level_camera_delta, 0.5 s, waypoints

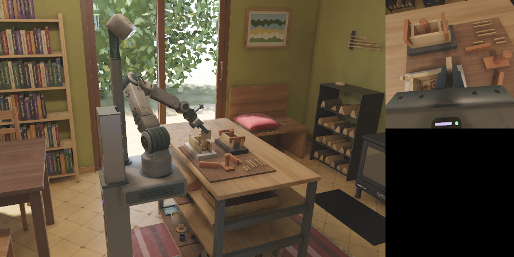R 92 683 1952, 66 72 19, 28 1 -96, 11. Base. Camera 863, 0 32 95, 100 -1 0

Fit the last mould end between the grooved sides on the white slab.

R488514510500490500489
